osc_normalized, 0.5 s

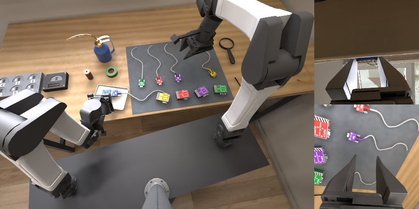R 431 -256 164, 17 14 -98, 98 10 18, 40. L 381 126 16, 90 -21 -39, 23 97 2, 39. Camera 11 -17 681, 39 -11 -91, -28 -96 0

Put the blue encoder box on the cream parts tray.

[0.000, 0.000, 0.000, 0.000, 0.000, 0.000, -0.06, -0.008, 0.007, 0.041, -0.002, -0.002, 0.000, -0.50]
